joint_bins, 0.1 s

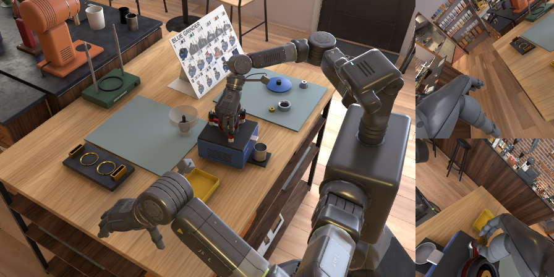R joints 101 50 -98 96 124 -64 -53, 455 -154 186, 0 0 -100, -3 100 0, 16, tips 15 31 124, 24 62 125, 6 62 125, -10 43 56, -22 42 51. L joints 11 109 19 93 106 -79 9, 398 487 409, 0 0 -100, -100 0 0, 96, tips 15 12 123, 21 -106 124, 4 -106 125, -13 -107 122, -28 -104 102. Torso joints 295. Base. Camera 27 858 1142, 34 -65 -68, -90 -44 -2

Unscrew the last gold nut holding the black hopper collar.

124 115 132 110 132 100 91 4 128 128 128 128 128 128 128 128 128 128 128 128 128 128 128 128 128 128 128 128 128 128 255 128 128 128 128 128 128 128 128 128 128 128 128 128 128 128 128 128 128 128
